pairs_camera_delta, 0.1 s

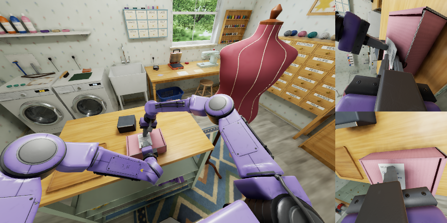R -147 145 713, -32 79 53, 89 7 45, 0. L -124 194 643, -29 -24 93, 14 95 29, 15. Base. Camera 662, 0 -76 -65

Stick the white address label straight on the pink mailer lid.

R: position x=+0 y=+3 z=+2 rotation rx=-0.1 ry=+0.1 rz=-0.2 grip=+1 | L: position x=+5 y=+11 z=-20 rotation rx=-0.4 ry=+0.0 rz=+0.0 | base forward=+0 left=+0 turn_left=+0.0
